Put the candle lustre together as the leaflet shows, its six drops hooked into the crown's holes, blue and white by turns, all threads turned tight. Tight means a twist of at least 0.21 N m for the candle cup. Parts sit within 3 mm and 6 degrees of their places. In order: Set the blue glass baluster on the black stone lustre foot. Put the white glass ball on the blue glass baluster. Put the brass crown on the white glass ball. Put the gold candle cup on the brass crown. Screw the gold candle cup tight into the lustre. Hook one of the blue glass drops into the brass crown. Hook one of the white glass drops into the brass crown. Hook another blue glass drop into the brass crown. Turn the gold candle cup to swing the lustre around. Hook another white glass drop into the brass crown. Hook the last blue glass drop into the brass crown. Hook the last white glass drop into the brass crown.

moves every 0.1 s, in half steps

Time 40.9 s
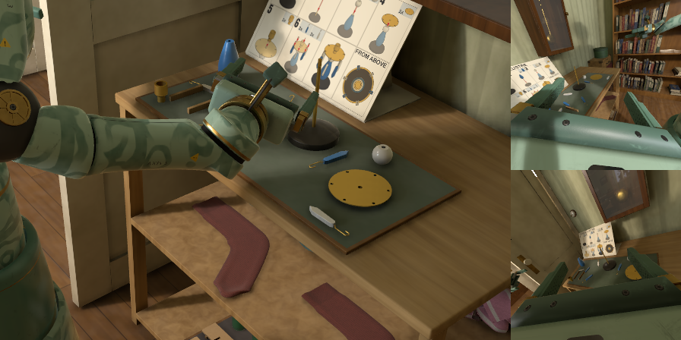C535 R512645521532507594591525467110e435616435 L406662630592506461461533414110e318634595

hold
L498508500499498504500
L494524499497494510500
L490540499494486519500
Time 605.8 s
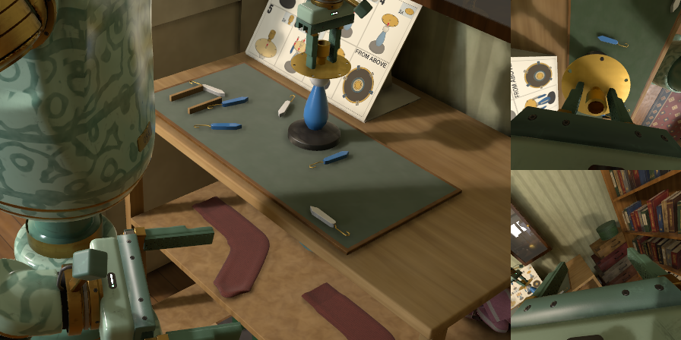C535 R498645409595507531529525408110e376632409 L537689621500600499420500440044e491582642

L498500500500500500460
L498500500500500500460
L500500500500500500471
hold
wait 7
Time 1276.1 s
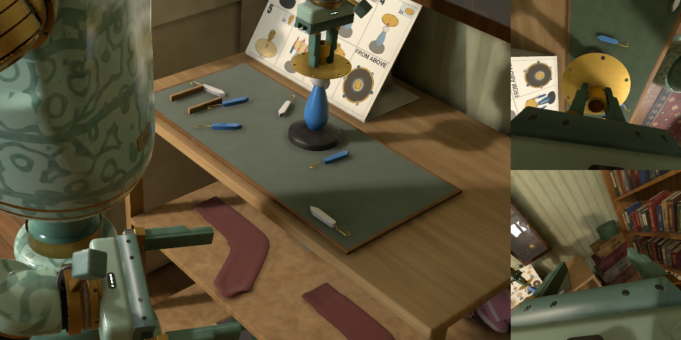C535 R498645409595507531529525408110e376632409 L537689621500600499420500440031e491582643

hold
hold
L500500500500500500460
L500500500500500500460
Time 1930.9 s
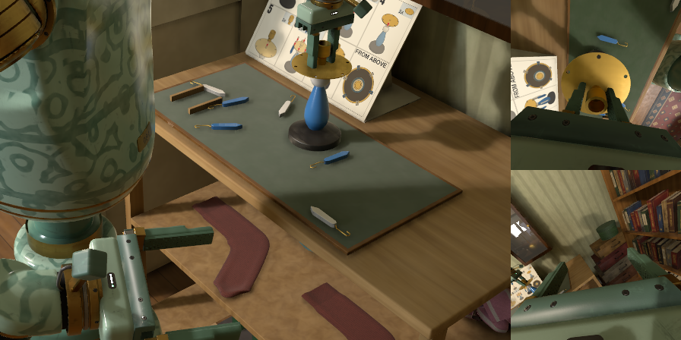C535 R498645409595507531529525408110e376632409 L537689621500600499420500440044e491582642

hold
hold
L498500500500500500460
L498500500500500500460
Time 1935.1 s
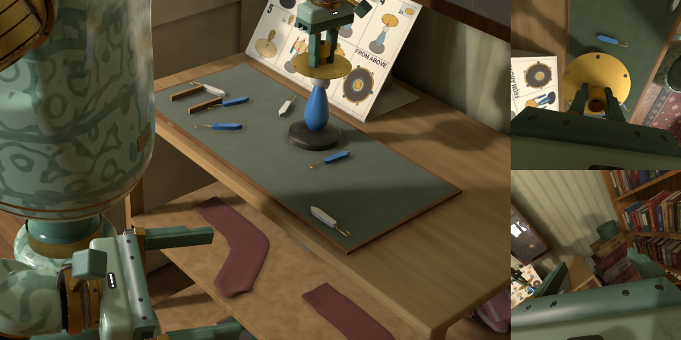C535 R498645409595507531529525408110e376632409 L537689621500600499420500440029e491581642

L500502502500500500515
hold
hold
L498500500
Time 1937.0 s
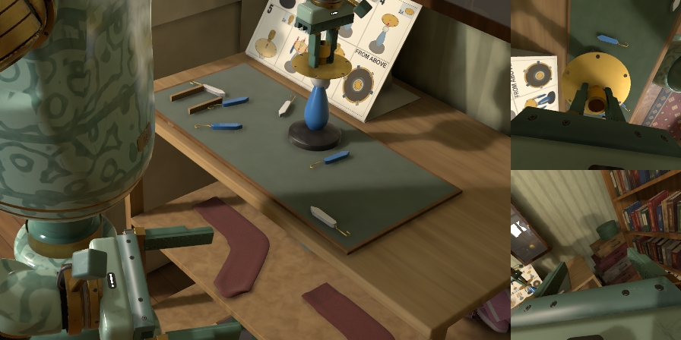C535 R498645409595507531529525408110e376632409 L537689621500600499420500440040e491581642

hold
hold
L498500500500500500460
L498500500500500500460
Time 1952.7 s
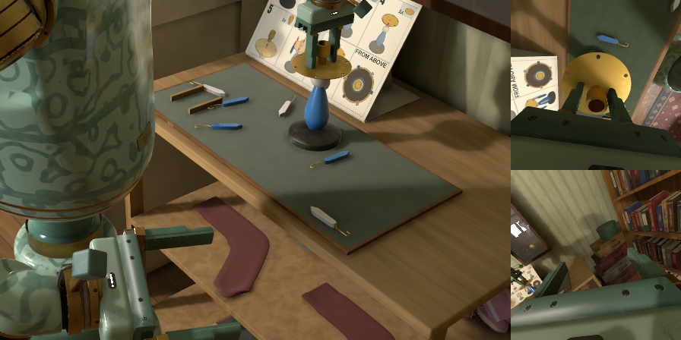C535 R498645409595507531529525408110e376632409 L537689621500600499420500440044e491582643

L500500500500500500460
L500500500500500500468
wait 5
L500502500
hold
hold
L500502500500500500515
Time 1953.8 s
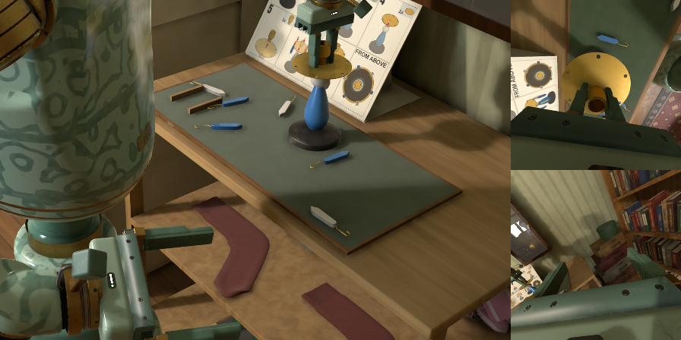C535 R498645409595507531529525408110e376632409 L537689621500600499420500440029e491582643

hold
hold
hold
L498500500500500500460
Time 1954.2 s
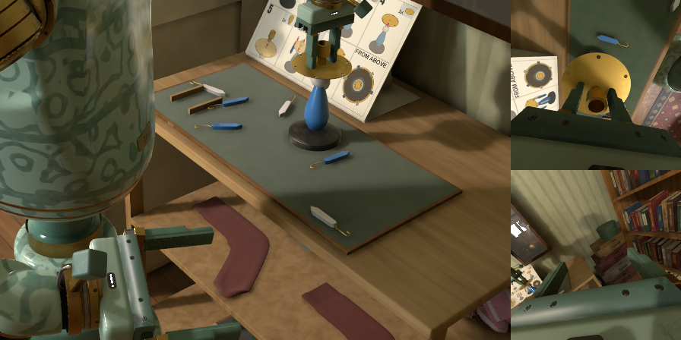C535 R498645409595507531529525408110e376632409 L537689621500600499420500440044e491582643

L498500500500500500460
L498500500500500500471
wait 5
L500502500
hold
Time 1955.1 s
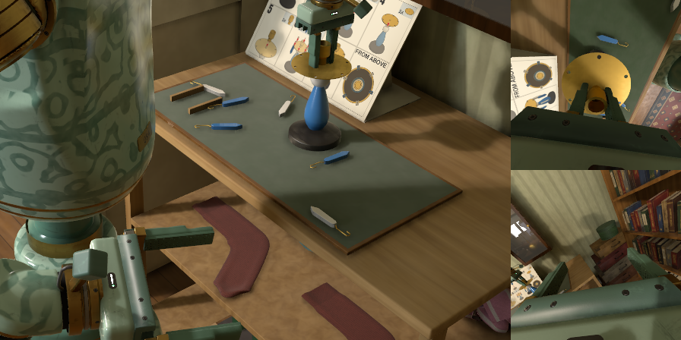C535 R498645409595507531529525408110e376632409 L537689621500600499420500440029e491582643

hold
hold
L498502500500500500515
hold
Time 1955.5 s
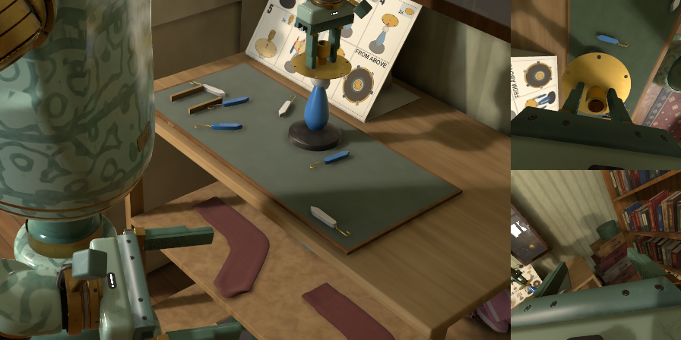C535 R498645409595507531529525408110e376632409 L537689621500600499420500440044e491582643

hold
L500500502
L500500502498500500460
L500500500498500500460
L500500500500500500468
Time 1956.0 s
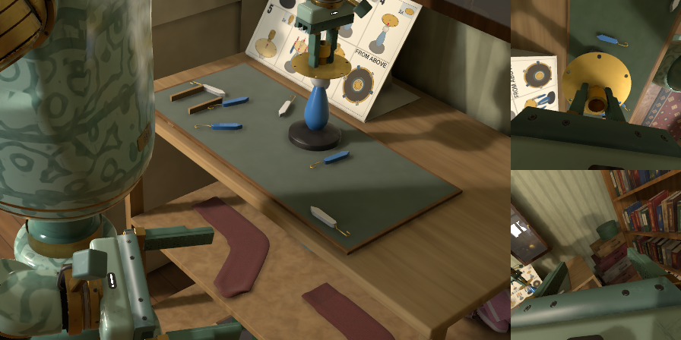C535 R498645409595507531529525408110e376632409 L537689621500600499420499440029e491582643

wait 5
L500502500
hold
hold
L500502500500500500515
hold
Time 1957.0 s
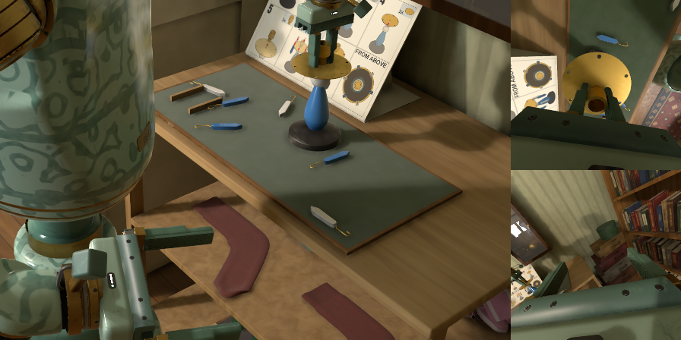C535 R498645409595507531529525408110e376632409 L537689621500600499420499440040e491582643

hold
hold
L500500500500500500460
L500500500500500500460
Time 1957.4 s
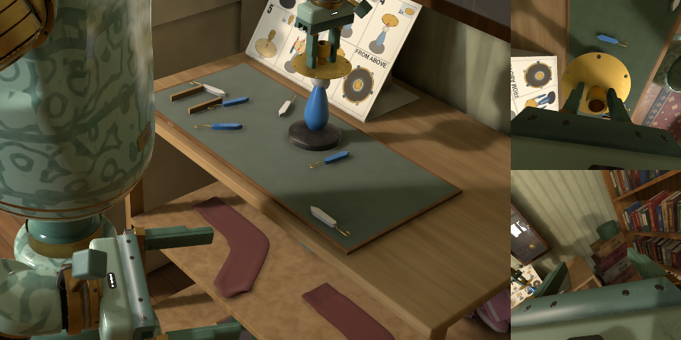C535 R498645409595507531529525408110e376632409 L537689621500600499420499440029e491582643

L500500500500500500460
L500500500500500498490
L500500500500500500490
L500500500500500500490
hold
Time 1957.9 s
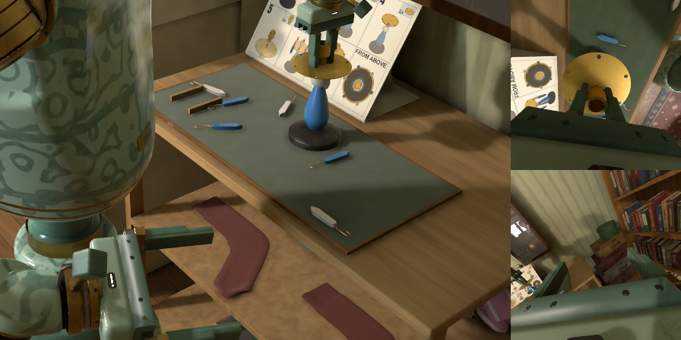C535 R498645409595507531529525408110e376632409 L537689621500600499420500440029e491582643

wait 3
L500502500
hold
hold
L500502500500500500515
hold
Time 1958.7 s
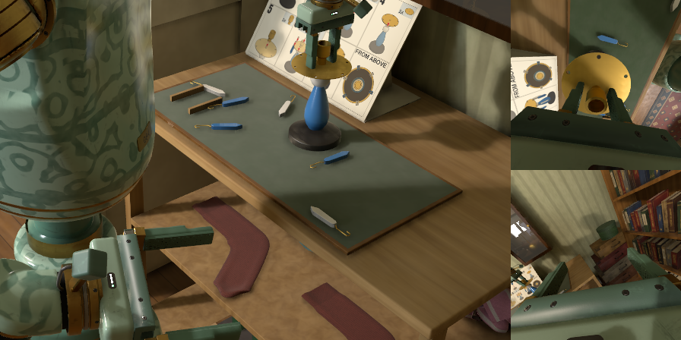C535 R498645409595507531529525408110e376632409 L537689621500600499420500440044e491582643

hold
hold
L498500500500500500460
L498500500500500500460
L500500500500500500470
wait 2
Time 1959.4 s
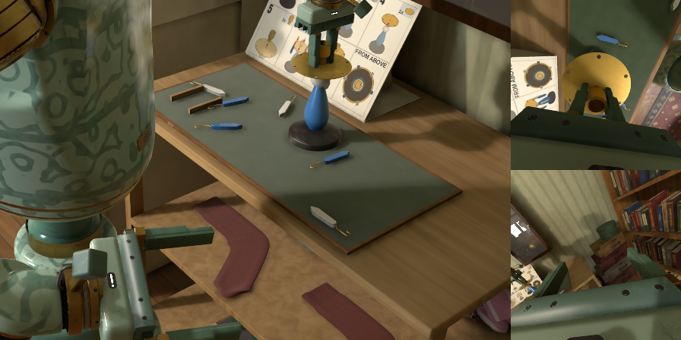C535 R498645409595507531529525408110e376632409 L537689621500600499420500440029e491582643

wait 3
L500502500
hold
hold
L500502500500500500515
hold
hold
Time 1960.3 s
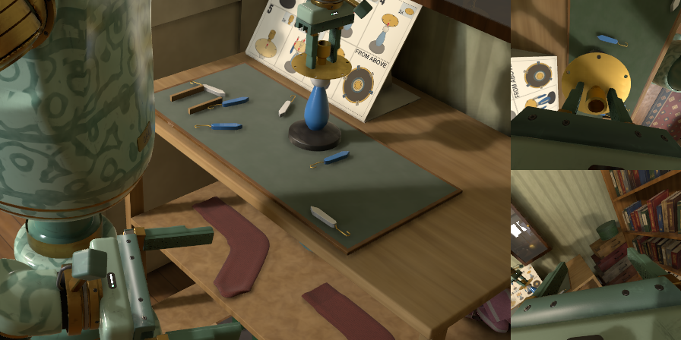C535 R498645409595507531529525408110e376632409 L537689621500600499420500440044e491582642

hold
L498500502500500500460
L498500502500500500460
L500500500500500500471
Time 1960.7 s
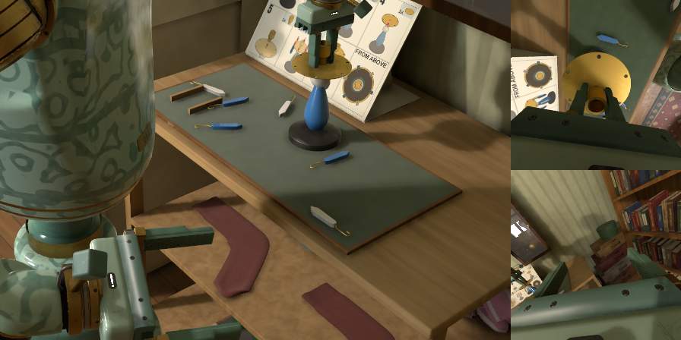C535 R498645409595507531529525408110e376632409 L537689621500600499420500440029e491582643

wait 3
L500502500
hold
hold
L500502500498500500515
hold
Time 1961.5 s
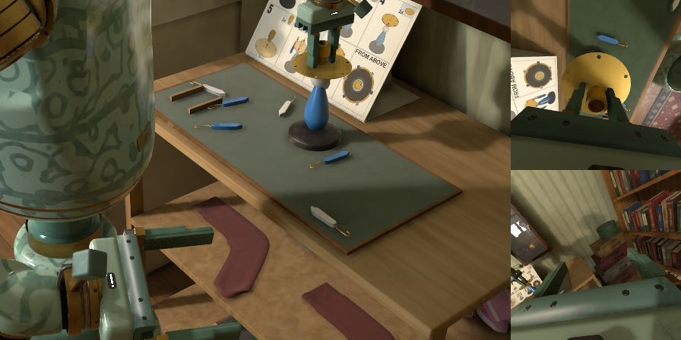C535 R498645409595507531529525408110e376632409 L537689621500600499420499440043e491582643

hold
hold
L498500502500500500460
L498500502500500500460
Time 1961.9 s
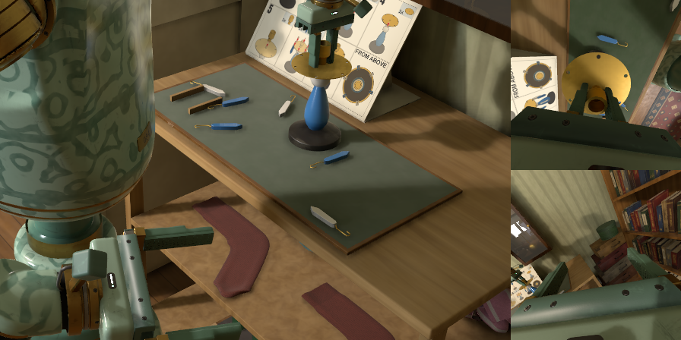C535 R498645409595507531529525408110e376632409 L537689621500600499420499440029e491582643

L500502500500500500471
hold
hold
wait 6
L500502500500500500515
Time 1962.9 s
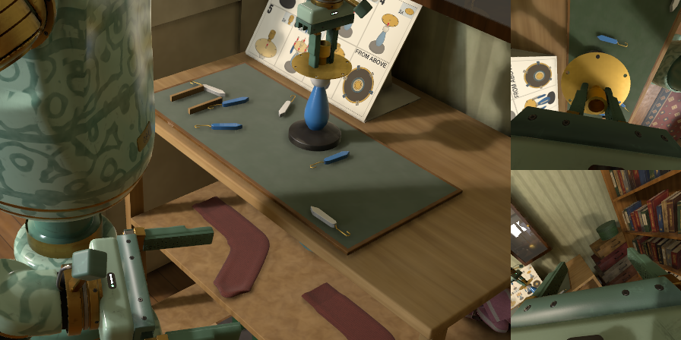C535 R498645409595507531529525408110e376632409 L537689621500600499420499440029e491582643

hold
hold
hold
L498500500500500500460
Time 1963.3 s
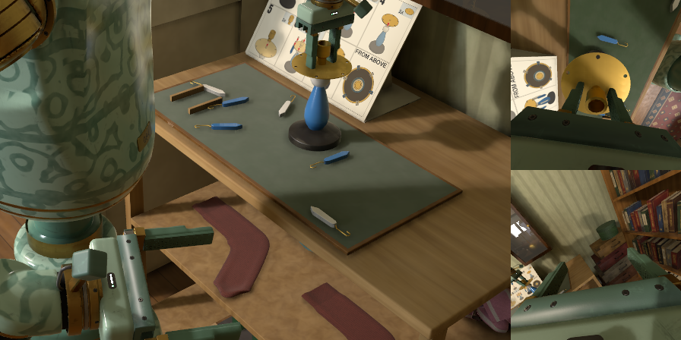C535 R498645409595507531529525408110e376632409 L537689621500600499420499440044e491582643

L498500500500500500460
L500500500500500500471
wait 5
L500502500
hold
hold
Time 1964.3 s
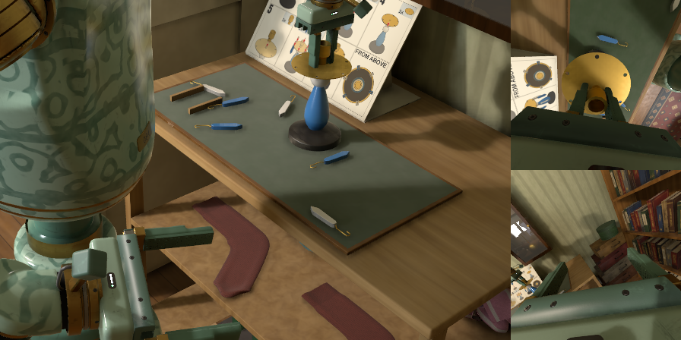C535 R498645409595507531529525408110e376632409 L537689621500600499420500440029e491582643

L500502500500500500515
hold
hold
hold
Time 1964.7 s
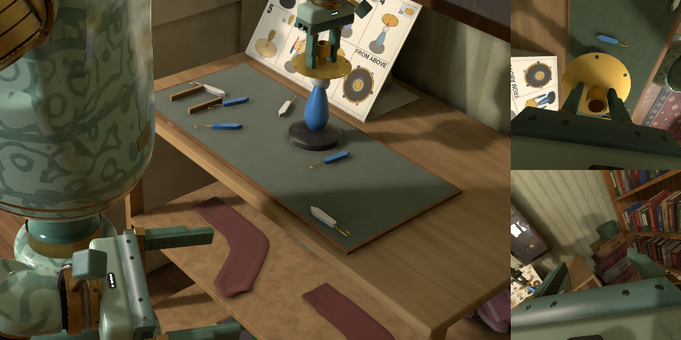C535 R498645409595507531529525408110e376632409 L537689621500600499420500440044e491582642

L498500500500500500460
L498500500500500500460
L500500500500500500460
L500500500500500500490
L500500500500500498490
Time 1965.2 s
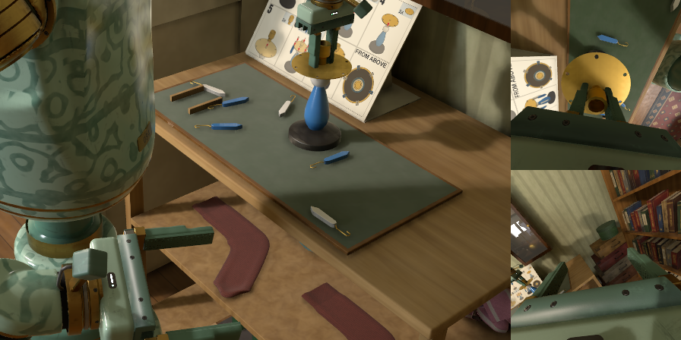C535 R498645409595507531529525408110e376632409 L537689621500600499420500440029e491582642

L500500500500500500490
L500500500500500500500
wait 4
L500502500
hold
hold
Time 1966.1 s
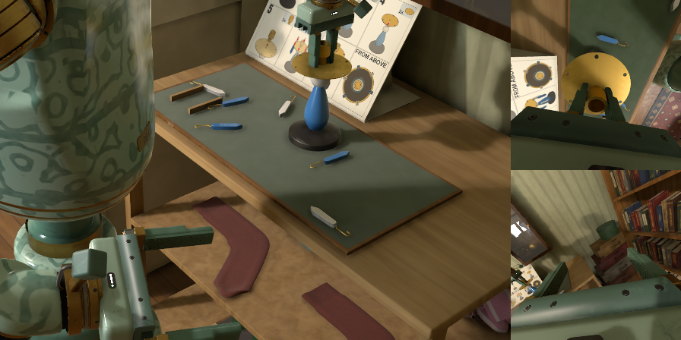C535 R498645409595507531529525408110e376632409 L537689621500600499420500440029e491582643

L500502500500500500515
hold
hold
hold
